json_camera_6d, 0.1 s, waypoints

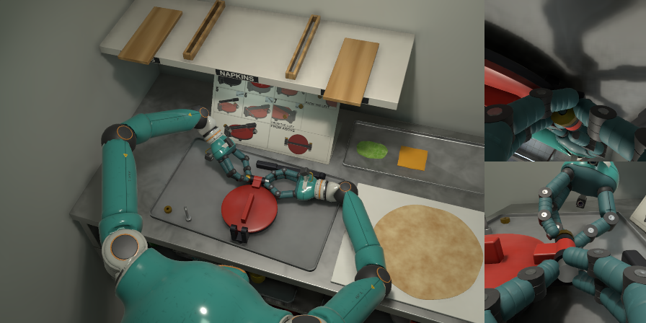R 85 63 1643, -94 -13 32, 30 -76 57, 5, tips 0 -13 145, 12 7 145, -12 13 146. L 10 46 1666, 62 78 9, 50 -48 72, 6, tips 0 15 144, 12 2 140, -12 -17 146. Base. Camera 1374, -7 -62 -78
{"right": {"position": [0.085, 0.063, 1.643], "rotation": [-0.170, -0.636, -0.753, 0.301, -0.761, 0.575], "gripper": 0.005, "thumb": [0.000, -0.013, 0.145], "index": [0.012, 0.007, 0.145], "middle": [-0.012, 0.013, 0.146]}, "left": {"position": [0.010, 0.046, 1.666], "rotation": [-0.603, 0.403, 0.689, 0.502, -0.479, 0.720], "gripper": 0.006, "thumb": [0.000, 0.015, 0.144], "index": [0.012, 0.002, 0.140], "middle": [-0.012, -0.017, 0.146]}, "base": [0.000, 0.000, 0.000]}

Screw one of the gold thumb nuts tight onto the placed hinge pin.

{"right": {"position": [0.087, 0.063, 1.644], "rotation": [-0.159, -0.637, -0.754, 0.305, -0.758, 0.576], "gripper": 0.000, "thumb": [0.000, 0.005, 0.136], "index": [0.012, 0.008, 0.146], "middle": [-0.012, -0.005, 0.137]}, "left": {"position": [0.010, 0.048, 1.665], "rotation": [-0.549, 0.239, 0.801, 0.497, -0.677, 0.542], "gripper": 0.000, "thumb": [0.000, -0.005, 0.135], "index": [0.012, 0.003, 0.139], "middle": [-0.012, 0.003, 0.138]}, "base": [0.000, 0.000, 0.000]}
